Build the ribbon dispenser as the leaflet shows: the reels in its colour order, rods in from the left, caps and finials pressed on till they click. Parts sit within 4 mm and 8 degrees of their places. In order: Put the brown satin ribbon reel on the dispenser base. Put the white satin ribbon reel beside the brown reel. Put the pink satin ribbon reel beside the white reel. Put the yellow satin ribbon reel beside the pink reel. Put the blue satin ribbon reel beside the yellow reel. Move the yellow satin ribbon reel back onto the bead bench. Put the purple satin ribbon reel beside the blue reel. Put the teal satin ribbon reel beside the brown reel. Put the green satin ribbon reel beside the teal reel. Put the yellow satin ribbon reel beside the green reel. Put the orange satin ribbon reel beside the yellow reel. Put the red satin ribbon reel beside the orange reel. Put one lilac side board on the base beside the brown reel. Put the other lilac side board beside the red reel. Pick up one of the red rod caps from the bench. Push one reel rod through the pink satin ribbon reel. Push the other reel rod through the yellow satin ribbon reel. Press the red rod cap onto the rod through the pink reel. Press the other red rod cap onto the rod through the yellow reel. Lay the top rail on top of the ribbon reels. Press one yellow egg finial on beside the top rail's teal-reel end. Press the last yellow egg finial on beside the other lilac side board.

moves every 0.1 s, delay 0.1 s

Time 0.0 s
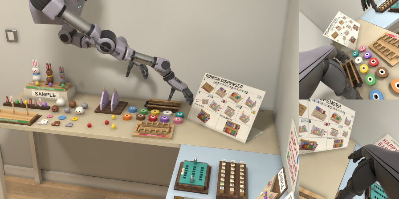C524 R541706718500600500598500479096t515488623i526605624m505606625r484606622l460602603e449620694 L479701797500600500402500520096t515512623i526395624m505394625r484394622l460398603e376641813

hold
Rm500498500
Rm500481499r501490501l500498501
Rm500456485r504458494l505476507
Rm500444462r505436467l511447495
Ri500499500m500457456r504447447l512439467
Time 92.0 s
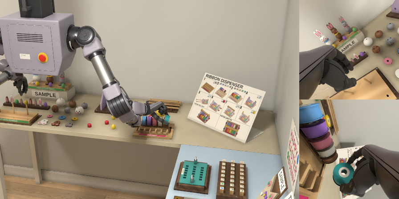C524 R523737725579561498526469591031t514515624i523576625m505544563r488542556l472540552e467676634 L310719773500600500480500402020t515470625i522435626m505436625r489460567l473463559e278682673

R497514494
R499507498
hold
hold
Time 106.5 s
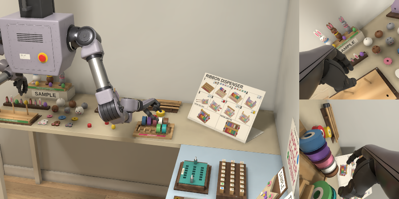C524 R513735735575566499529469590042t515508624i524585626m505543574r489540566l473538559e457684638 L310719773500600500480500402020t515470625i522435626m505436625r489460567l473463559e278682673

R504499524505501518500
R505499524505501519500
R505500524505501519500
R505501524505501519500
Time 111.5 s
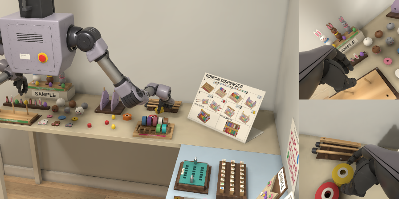C524 R517746775474594521554496584030t512515624i523576626m505543567r488541558l473539553e479684674 L310719773500600500480500402020t515470625i522435626m505436625r489460567l473463559e278682674

R491483468495497481500
R491484468495497482500i497465488m500501498r500501499l500501499
R491483468495496481500
R491483468494496481500
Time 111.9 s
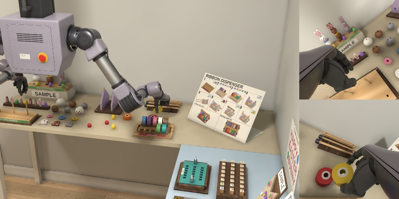C524 R514739762499599514549488587030t513515624i523576626m505544564r488542556l472539552e478681657 L310719773500600500480500402020t515470625i522435626m505436625r489460567l473463559e278682674

R491484468494497481500t508534491i497466488m500501499r500501500
R491486468495497481500
R491491468495497481500
R491498468495497481500
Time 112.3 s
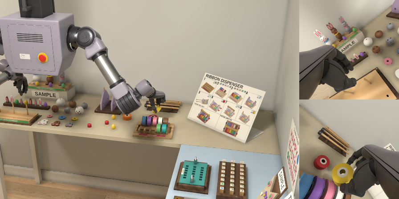C524 R511732749526596508540482590031t514515624i523576626m505545563r488543556l472540551e476676644 L310719773500600500480500402020t515470625i522435626m505436625r489460567l473463559e278682674

R491504468494497481500
R491509467494497481500
R492513467494497481500
R492517467495497481500
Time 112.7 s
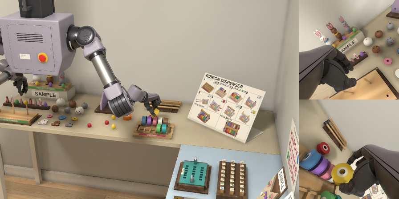C524 R509732736550586503531479593031t515515624i523576626m505545562r488543556l472540551e468676634 L310719773500600500480500402020t515470625i522435626m505436625r489460567l473463559e278682673

R494520474496498485500
R496523483497498490500
R498519492498499495500
hold
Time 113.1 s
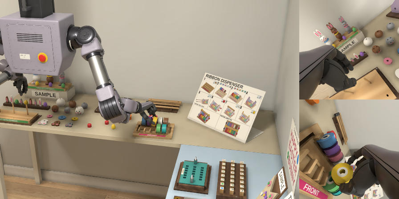C524 R507739725568573500523479595031t515515624i523576626m505545562r488543556l472540551e458677628 L310719773500600500480500402020t515470625i522435626m505436625r489460567l473463559e278682673

R500503500500500500500
hold
R500500500t504534491i497467489
R499501500
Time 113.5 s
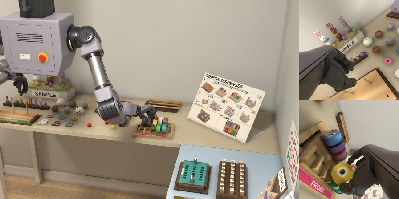C524 R507742724569572499523479595031t515515624i523576626m505545562r488543556l472540551e457677629 L310719773500600500480500402020t515470625i522435626m505436625r489460567l473463559e278682673

R499505499500502500500
R499506499
R501504500499502500500
R502503500499501497500
